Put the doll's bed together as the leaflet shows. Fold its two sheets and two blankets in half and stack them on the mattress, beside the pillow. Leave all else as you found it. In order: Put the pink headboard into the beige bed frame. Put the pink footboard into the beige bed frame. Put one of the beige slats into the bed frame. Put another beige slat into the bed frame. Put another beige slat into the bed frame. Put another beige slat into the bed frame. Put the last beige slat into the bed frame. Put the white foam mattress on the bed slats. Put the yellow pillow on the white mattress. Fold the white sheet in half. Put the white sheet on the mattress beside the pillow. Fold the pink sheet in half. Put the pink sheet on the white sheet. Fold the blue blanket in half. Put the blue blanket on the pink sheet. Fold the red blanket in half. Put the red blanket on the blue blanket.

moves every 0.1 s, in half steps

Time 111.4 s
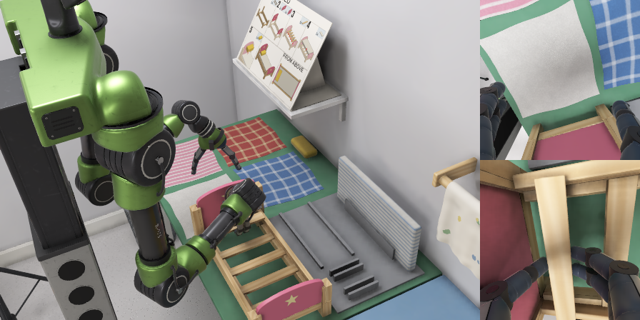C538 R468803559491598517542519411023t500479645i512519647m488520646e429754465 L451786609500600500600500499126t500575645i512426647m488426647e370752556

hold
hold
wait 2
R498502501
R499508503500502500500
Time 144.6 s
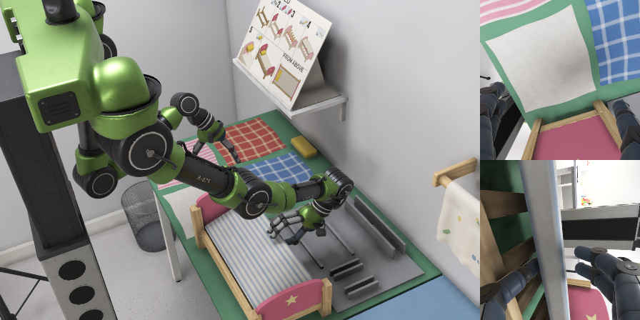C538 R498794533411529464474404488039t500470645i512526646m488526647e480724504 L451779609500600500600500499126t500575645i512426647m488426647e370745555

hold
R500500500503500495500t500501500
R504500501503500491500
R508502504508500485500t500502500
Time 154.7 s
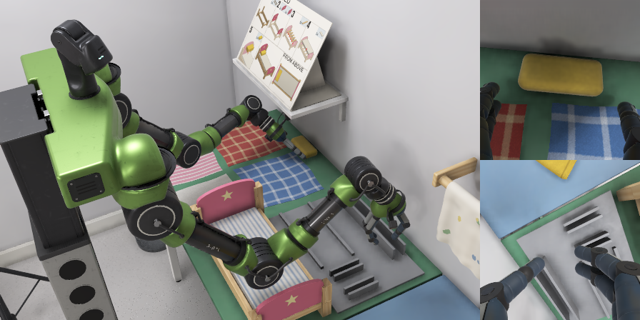C538 R571779515501600500400500494036t500472646i512526646m488526647e485770488 L520818678555579526542500409126t500580643i512421644m488421644e424768613

L550518524
L542514520
L534510514500500500500
L522506510
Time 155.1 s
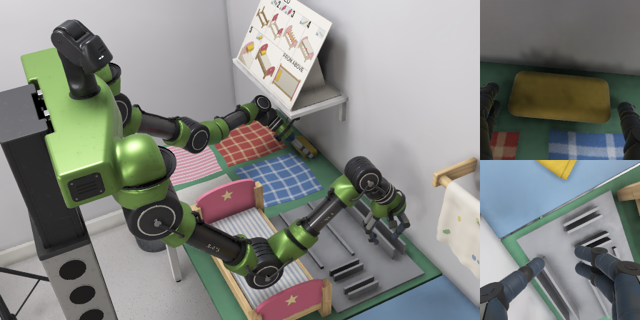C538 R571779515501600500400500494036t500472646i512526646m488526647e485770488 L527821681555580526542500409126t500580643i512421644m488421644e431758620

L514504504
hold
L502498499
hold
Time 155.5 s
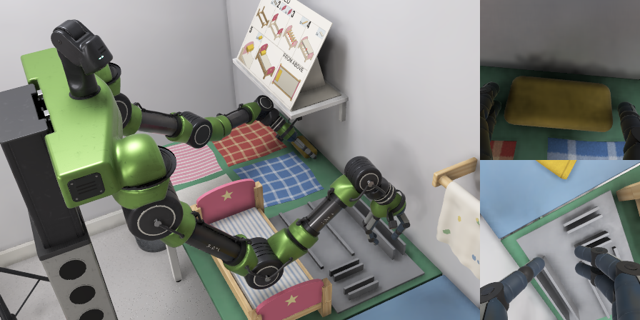C538 R571779515500600500400500494036t500472646i512526646m488526647e485770488 L529822682555580526542500409126t500580643i512421644m488421644e434755622

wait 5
L497496497
hold
hold
hold
Lt500492503i500508503m500508503
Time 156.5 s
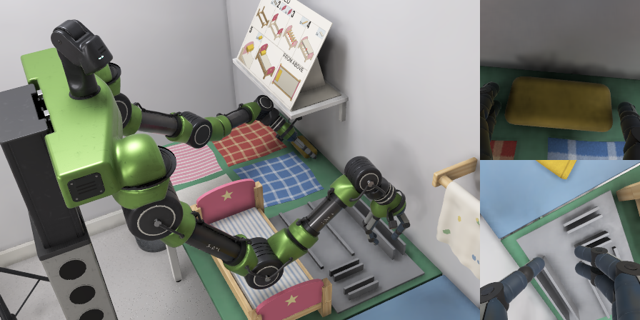C538 R571779515500600500400500494036t500472646i512526646m488526647e485770488 L529822682555580526542500409126t500580643i512421644m488421644e434755622

hold
Lt500494502i500506502m500506502
Lt500502499i500506500m500499499
Li500505500
Li500505500m500499500
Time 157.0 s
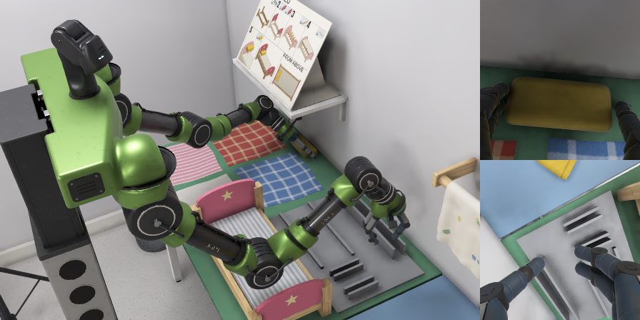C538 R571779515500600500400500494036t500472646i512526646m488526647e485770488 L529822682555580526542500409126t500577644i512431646m488425645e434755622

Lt500490504i500502501m500508503
Lt500482506i500506503m500513505
Lt500478506i500511503m500516504
Lt500481505i500513504m500514504
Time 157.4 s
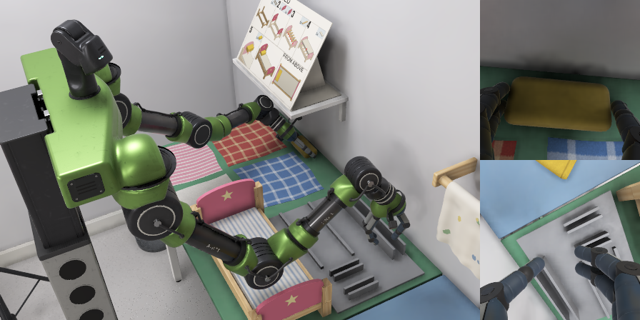C538 R571779515500600500400500494036t500472646i512526646m488526647e485770488 L529821681555580525542500409124t500572646i512431647m488429646e434755622

Li500514503
hold
Lt500484504
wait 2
L494496496
L489492493501500502500
L482484489
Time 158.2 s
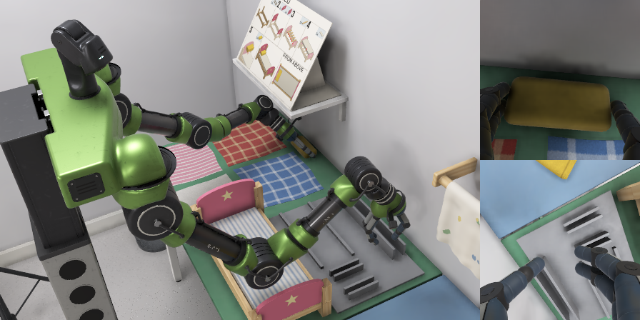C538 R571779515500600500400500494036t500472646i512526646m488526647e485770488 L528821681555580525542500409124t500572646i512432647m488429646e433756621

L474476485
L463470478
L453468471
L440468465
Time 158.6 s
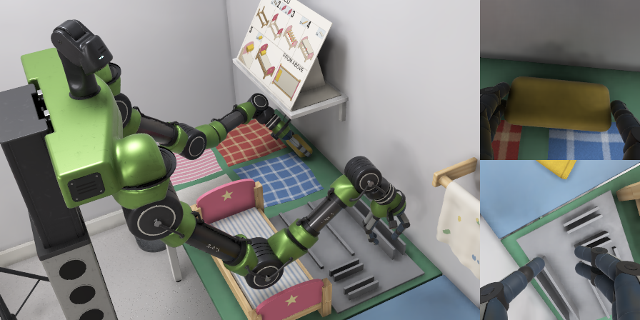C538 R571779515500600500400500494036t500472646i512526646m488526647e485770488 L523817678554580526542500409124t500572646i512432647m488429646e427764616

L430468460
L424472455
L421476452
L419478451
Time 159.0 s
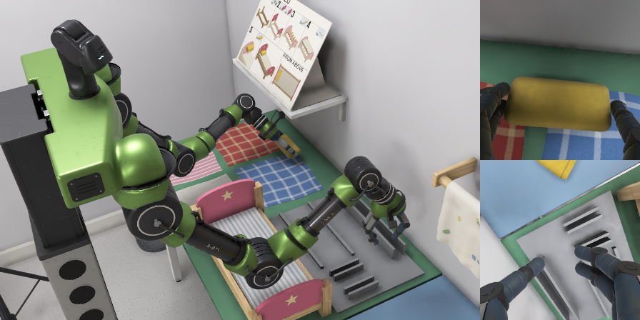C538 R571779515500600500400500494036t500472646i512526646m488526647e485770488 L511813672554580526542500409124t500572646i512432647m488429646e418774607

L419480451
L420480448
L421480446
L423480445
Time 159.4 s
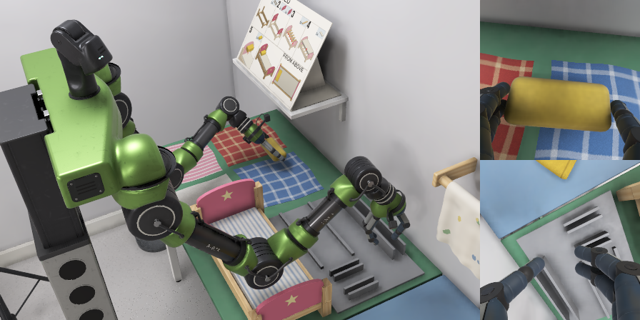C538 R571779515500600500400500494036t500472646i512526646m488526647e485770488 L497809664554580526543500409124t500572646i512432647m488429646e408782598

L423480445
L423480445i500515504
L423480445
L428482448
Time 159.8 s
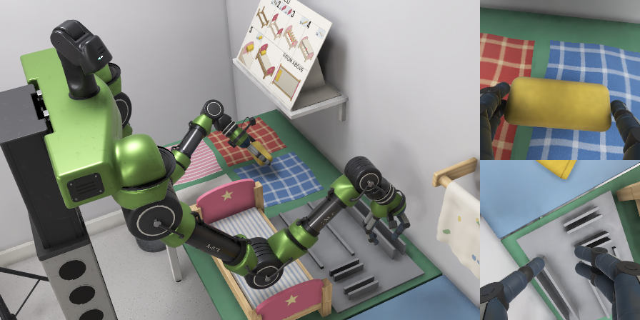C538 R571779515500600500400500494036t500472646i512526646m488526647e485770488 L485806655554580526542500409124t500572646i512432647m488429646e399786589

L437484456
L451488466
L467492475
L481494487
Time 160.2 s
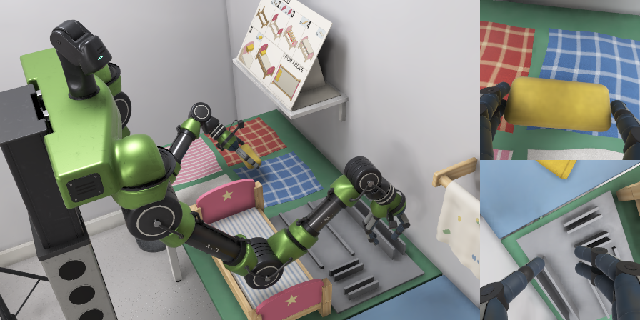C538 R571779515500600500400500494036t500472646i512526646m488526647e485770488 L476804648554580526542500409124t500572646i512432647m488429646e393788582

hold
hold
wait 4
L500500500
hold
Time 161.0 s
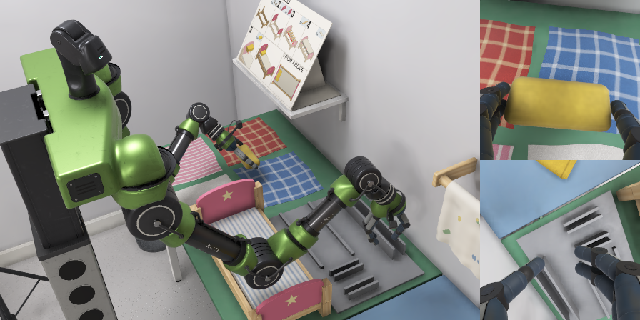C538 R571779515500600500400500494036t500472646i512526646m488526647e485770488 L475804648554580525542500409124t500572646i512432647m488429646e393789581

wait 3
R499500498 L499496498
Re497494499 L499490498e500492500
Re495488497 L499482498e500484500
R497500499e491482497 L497474499e500476500
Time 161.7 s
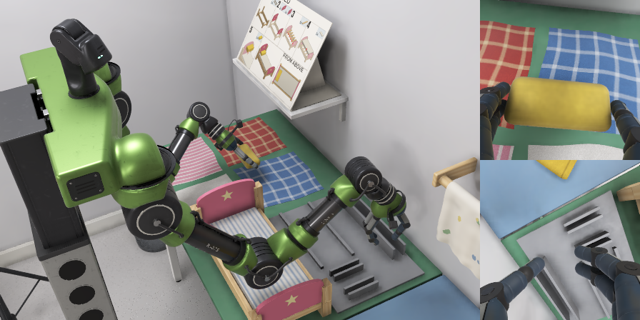C538 R571779515501600500400501494036t500472646i512526646m488526647e485769488 L475803648554580525542500409124t500572646i512432647m488429646e393788581

Re488478496 L497470499e500470500
Re488474496 L497464499e500464500
Re485470494 L497458499e501458502
Re485466494 L499452498e501454502
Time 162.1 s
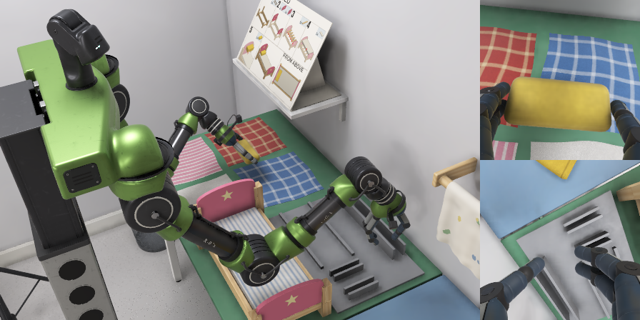C538 R571779515500600500400500494036t500472646i512526646m488526647e483765487 L475797648554580525542500409124t500572646i512432647m488429646e393782581

Re483464493 L499448498e501450502
Re483460493 L499446498e503448501
Re483458493 L497444499e501446502
Re483458493 L497444499e501446502
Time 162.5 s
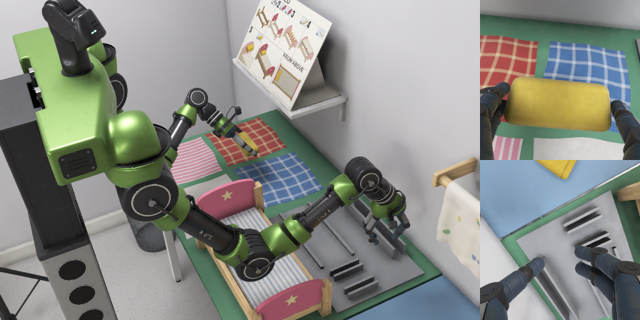C538 R571779515500600500400500494036t500472646i512526646m488526647e480759486 L475788648554580525542500409124t500572646i512432647m488429646e393773581

Re485456494 L498444501e501446502
Re485456494 L500444500e501446502
Re485456494 L499448498e500446500
Re488456496 L499450498e500448500
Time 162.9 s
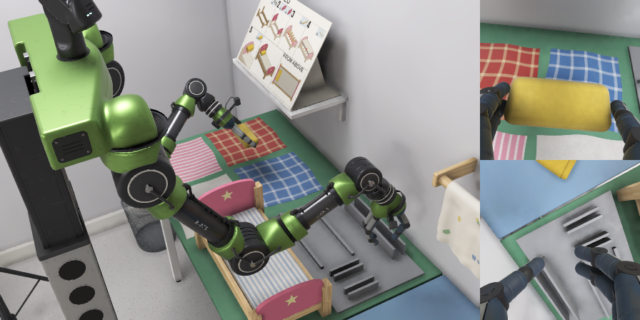C538 R571779515500600500400500494036t500472646i512526646m488526647e477752485 L475779648554580525542500409124t500572646i512432647m488429646e393764581

Re491460497 L497456499e500454500
R497498499e492466496 L497462499e501462502
Re495472497 L497468499e501470502
L497474499e501476502
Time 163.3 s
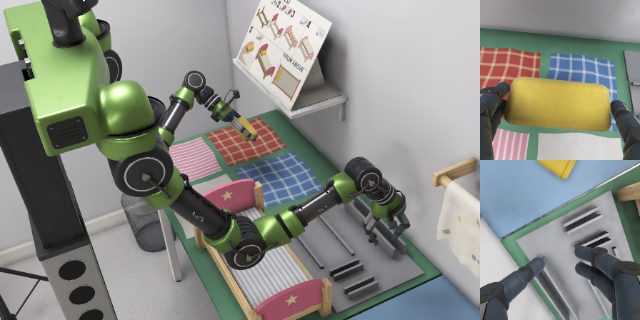C538 R571779515500600500400500494036t500472646i512526646m488526647e475746484 L475773648554580525542500409124t500572646i512432647m488429646e393757581

R499496498 L499480498e501482502
hold
hold
hold
